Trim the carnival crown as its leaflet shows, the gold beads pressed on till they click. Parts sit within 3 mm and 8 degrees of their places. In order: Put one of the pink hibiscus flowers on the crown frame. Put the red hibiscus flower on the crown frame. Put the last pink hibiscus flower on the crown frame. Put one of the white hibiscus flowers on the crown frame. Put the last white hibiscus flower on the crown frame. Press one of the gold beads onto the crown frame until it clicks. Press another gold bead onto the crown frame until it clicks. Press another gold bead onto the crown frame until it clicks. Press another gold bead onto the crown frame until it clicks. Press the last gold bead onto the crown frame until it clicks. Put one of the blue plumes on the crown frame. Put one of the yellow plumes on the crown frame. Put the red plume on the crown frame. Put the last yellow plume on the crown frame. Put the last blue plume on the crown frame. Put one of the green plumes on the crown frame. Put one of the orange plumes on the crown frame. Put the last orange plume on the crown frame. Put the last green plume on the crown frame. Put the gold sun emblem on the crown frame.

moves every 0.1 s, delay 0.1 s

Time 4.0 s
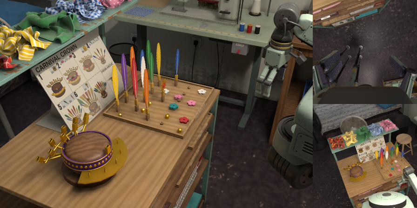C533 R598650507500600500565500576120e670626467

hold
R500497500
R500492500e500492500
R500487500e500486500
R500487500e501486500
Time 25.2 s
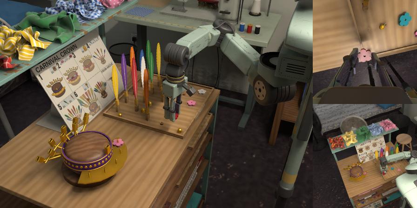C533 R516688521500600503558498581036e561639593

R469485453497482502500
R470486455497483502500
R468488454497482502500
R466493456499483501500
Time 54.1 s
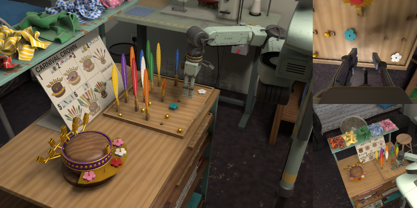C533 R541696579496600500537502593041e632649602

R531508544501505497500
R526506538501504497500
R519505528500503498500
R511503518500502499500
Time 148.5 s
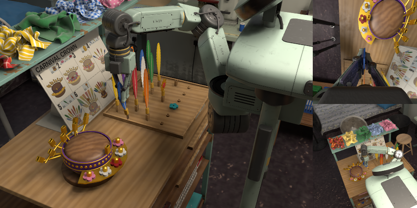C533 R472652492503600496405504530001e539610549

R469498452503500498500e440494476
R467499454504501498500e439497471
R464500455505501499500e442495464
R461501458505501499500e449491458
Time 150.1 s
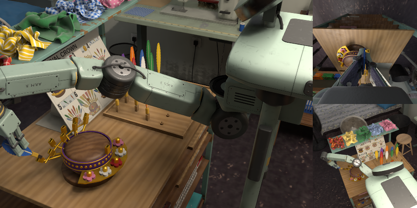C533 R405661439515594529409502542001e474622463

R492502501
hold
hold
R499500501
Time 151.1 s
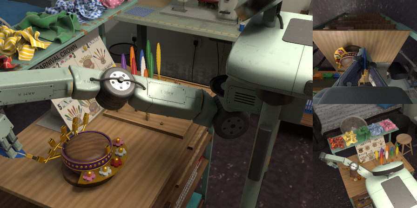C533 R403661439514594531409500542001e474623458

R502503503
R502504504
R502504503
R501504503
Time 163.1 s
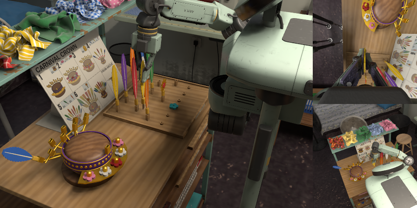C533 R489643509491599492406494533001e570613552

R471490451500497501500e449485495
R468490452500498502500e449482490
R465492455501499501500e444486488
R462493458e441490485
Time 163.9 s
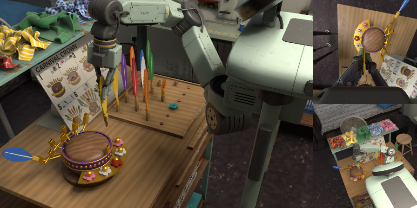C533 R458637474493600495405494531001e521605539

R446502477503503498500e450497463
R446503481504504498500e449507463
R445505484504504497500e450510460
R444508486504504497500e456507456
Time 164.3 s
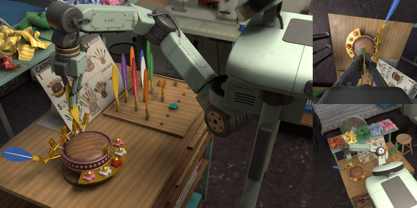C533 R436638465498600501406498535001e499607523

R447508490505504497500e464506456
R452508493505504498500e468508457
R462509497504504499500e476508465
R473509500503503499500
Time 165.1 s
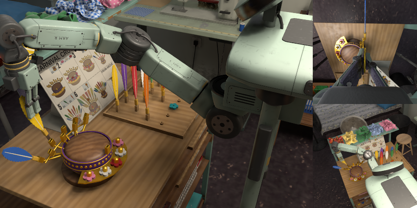C533 R413643461503600508409500541001e483611501

hold
hold
R506499496
R512498490501501499500
R512499484503500499500
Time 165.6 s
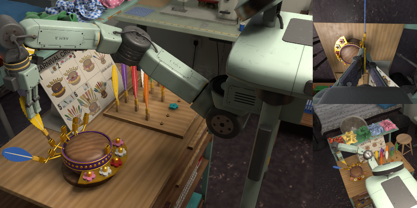C533 R414643460504600508409500541001e484610502

R507500481505500498500
R501503478506500498500
R496505477507501498500
R492507478507500498500
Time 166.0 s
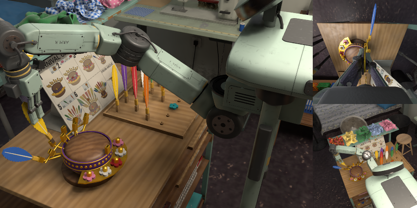C533 R417643452506599515409499542001e481610493

R490509481507500498500e491502464
R491510487506500499500e495501472
R494509493504500500500e497502484
R496506499e498502494
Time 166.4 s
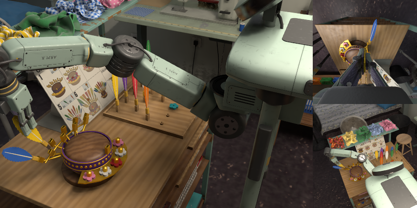C533 R413647445509597524409498542001e478611481

hold
hold
hold
hold
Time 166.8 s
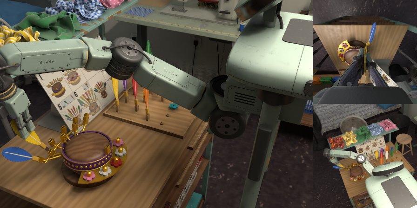C533 R412648445509597525409498542001e478612481

hold
R501501500
R502503500
R502504501
R502505502
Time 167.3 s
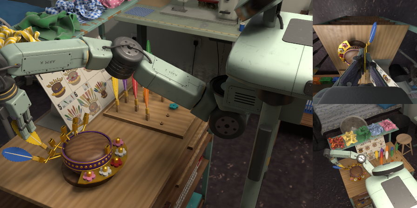C533 R413649445509597525409497542001e478612482

R501505503
R501505503
R501505503
R501505502
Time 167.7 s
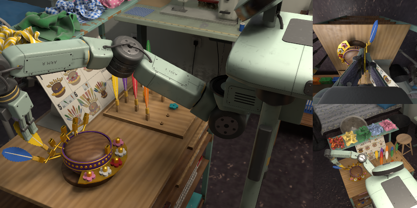C533 R413651446509597525409497542001e478612485

R501505502
R501505503
R501505503
R501505503
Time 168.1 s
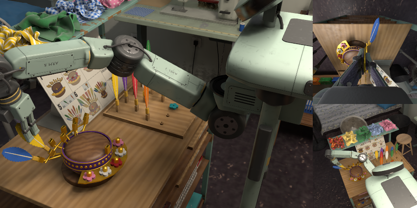C533 R414653448509597525409497542001e479612487

R501505502
R501505502
R501504502
hold
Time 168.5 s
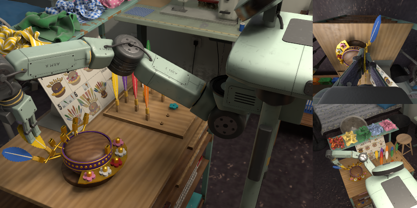C533 R414655448509596525409497541001e479613488

hold
R500501501500501499524
hold
R500501500500500500500
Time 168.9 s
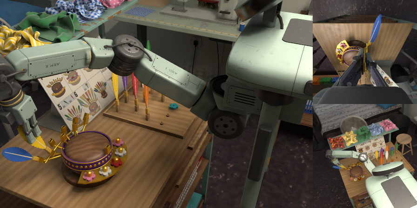C533 R414655449509596525409498542010e479613488

hold
hold
hold
R500499502
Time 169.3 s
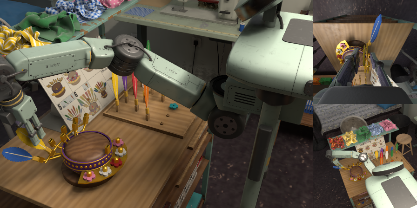C533 R414655448509596525409498542030e479613488

R504496508
R507493515
R510492519
R511493518499500501500
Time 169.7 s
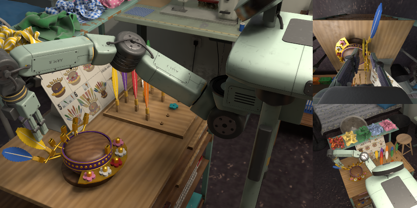C533 R417653454509597525409498542030e481610494

R517498517496499503500
R524502517493498505500
R532507518489498506500e531497558
R537510518486497507500e532513567
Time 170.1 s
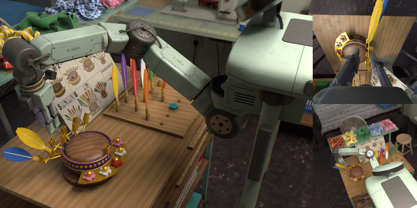C533 R426654461501599516409495540030e491607512

R539512518484496507500e535524568
R537512517483496506500e538527561
R536514516482497505500
R535517515482499505500
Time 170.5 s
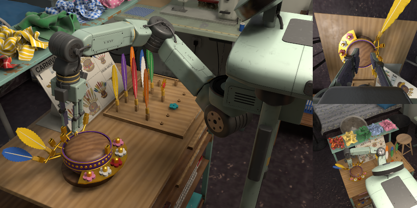C533 R442659468491599493407494537030e507617538

R536522513481500504500e549534547
R536525510482500504500
R535527505483502504500
R532528501484503503500
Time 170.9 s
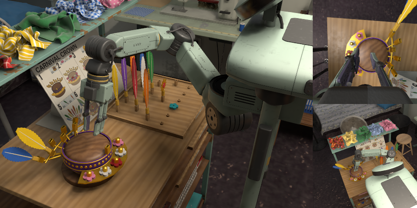C533 R457669472484594469408497539030e527633555

R524522498488503502500
R516516498492502501500
R509509498
hold
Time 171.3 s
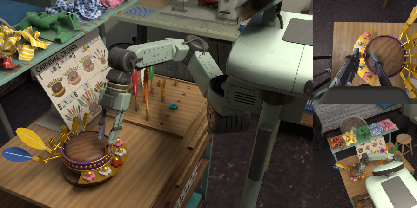C533 R464676471480588458409499542030e538643560

hold
hold
hold
R500508501499500499492
R500516501
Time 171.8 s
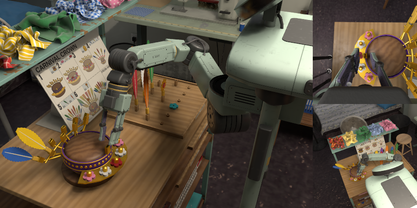C533 R464677471481588457409500542029e537644561

R500519502
R500515501
R500509500
hold
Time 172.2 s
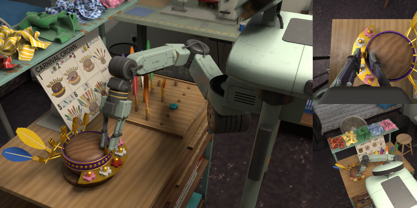C533 R464683472481588457409501542022e538647561

hold
hold
R500499501500499500478
hold
R500500500500500500500
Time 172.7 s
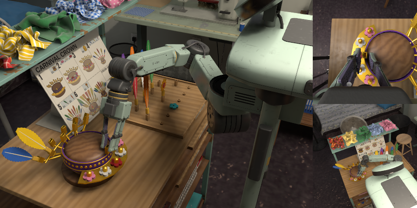C533 R464683472481588457409501541018e538647561

hold
hold
hold
hold
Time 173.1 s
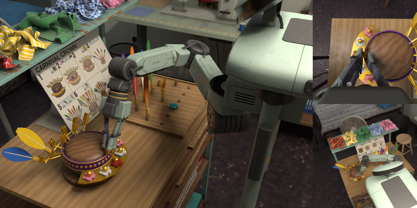C533 R464683472481588457409501541011e538647561

hold
R502500499
R504500498
R506500497
R508500496e502503501
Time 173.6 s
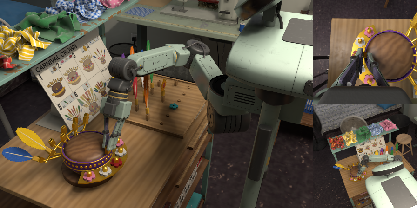C533 R464683472480588457409500542011e539647561

R500500500500500500500
R499500500
hold
hold
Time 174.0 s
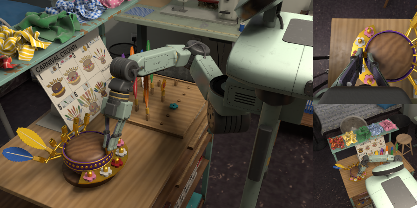C533 R465683472480588457409500542011e539648561

R499500500500500500500
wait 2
R500500499500500499500
R502500498
R505500497
R507500497
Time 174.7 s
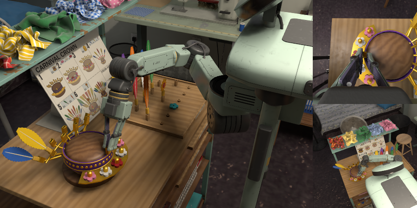C533 R465683472481588457409500542011e539647561

R509500496
R511500495
R511500494
R510500495
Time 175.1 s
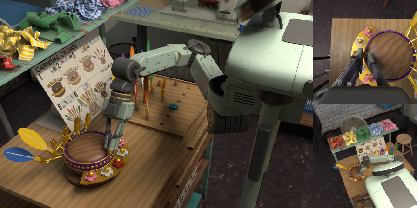C533 R467683471480588458409499542011e540647561

R510500495
R510500495
R510500494
R510500494
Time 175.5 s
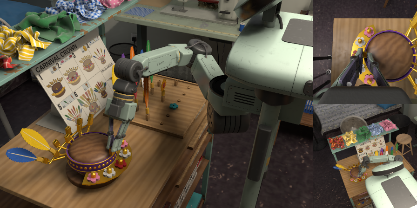C533 R469683470480588458410500543011e541647562

R510500494
R510500494499498499500
R510500495
R511500494
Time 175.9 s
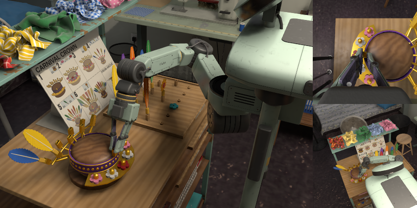C533 R471683469480588458410500543011e542646562

R510500494
R509500495
R508500496
hold
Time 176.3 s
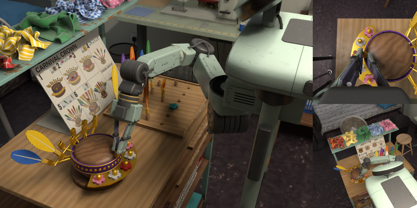C533 R473683468479588458410499543011e543646562

hold
hold
R507500496
R509500495
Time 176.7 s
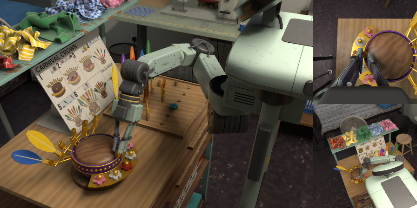C533 R473683468479588458410499543011e543646562

R510500494
R508500495
hold
R505500497
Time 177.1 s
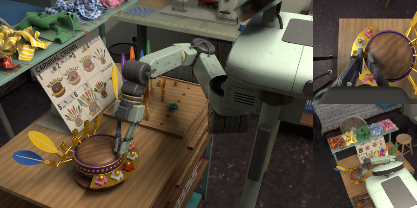C533 R474683467480588458410499543011e544646562

R502500498
R500500499
R499501500
hold
hold
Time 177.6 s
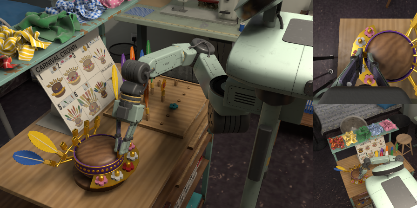C533 R474683467481588457409501542011e543646562

R499501499500500500519
hold
hold
R500500500
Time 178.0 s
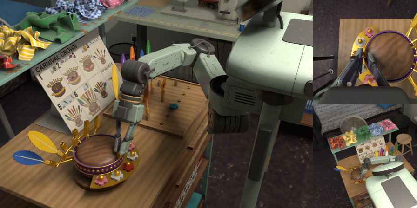C533 R474683467481588457409501542018e543646562

hold
hold
R500495500
R500488500
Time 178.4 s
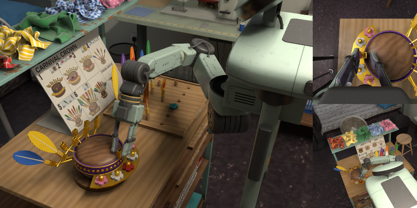C533 R474683467481588457409501542030e543646562

R497480501502499499500
R493475503504498498500e491467493
R487469506508497496500e484451487
R480463508512496494500
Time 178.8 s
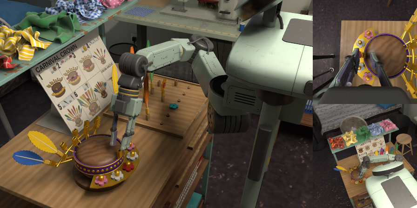C533 R472674468483590460408501540030e539634559

R473459506515496493500e459452473
R467460503516497492500e451459467
R462465499517498492500e449461460
R457470495518500493500e449461452
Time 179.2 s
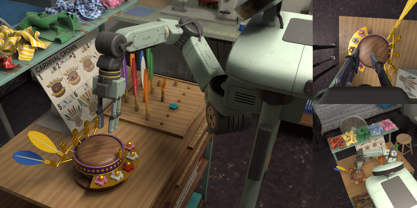C533 R461658470495598479407503536030e521616546

R454474489518501494500e449466445
R455478485518503494500e448477441
R457484480518503495500e450484437
R461492476518503495500e454491435
